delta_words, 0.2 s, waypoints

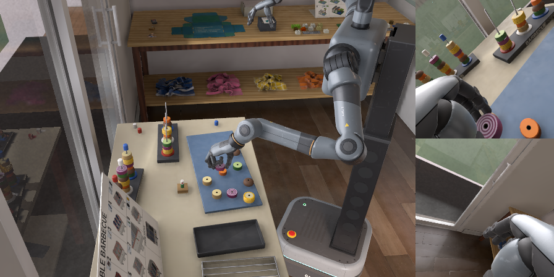R 254 728 1923, 0 100 0, -89 0 46, 96, tips 17 -13 122, 29 106 123, 6 107 125, -18 107 121. L 39 1025 1205, -1 100 0, 99 1 -13, 34, tips 17 -21 123, 26 -73 125, 6 -72 124, -13 -41 59. Base. Camera 1121, -1 60 80, 100 1 0

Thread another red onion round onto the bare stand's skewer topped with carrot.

R left 1 down 1 away 1 L left 26 up 31 away 38 cw 1 tipright 1 close 14t501493499i500503499m500502499r500500499 B500500499
